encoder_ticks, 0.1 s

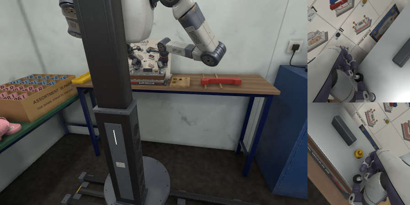R joints 18 38 -53 119 18 -74 40, 412 -111 900, -12 -5 -99, 93 34 -12, 17, tips 17 24 106, 17 68 106, 7 43 74, -10 40 66, -21 39 60. L joints 65 38 -100 104 35 -55 66, 499 100 900, -13 4 -99, -93 33 13, 18, tips 17 -24 107, 17 -69 106, 6 -44 74, -10 -40 66, -22 -39 59. Torso joints 843. Base. Camera -680 -310 1234, 87 21 -45, 21 -98 -5
2256,2476,1443,3404,2253,1204,2507,17,17,24,106,17,68,106,7,43,74,-10,40,66,-21,39,60,2785,2481,907,3226,2449,1419,2794,18,17,-24,107,17,-69,106,6,-44,74,-10,-40,66,-22,-39,59,843,0,0,2048

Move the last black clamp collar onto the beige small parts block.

2255,2475,1441,3398,2258,1204,2504,9,17,30,106,17,65,108,7,43,74,-10,40,66,-21,39,59,2784,2480,905,3224,2452,1418,2792,10,17,-30,106,17,-67,107,6,-44,74,-10,-40,66,-21,-39,59,842,0,0,2048
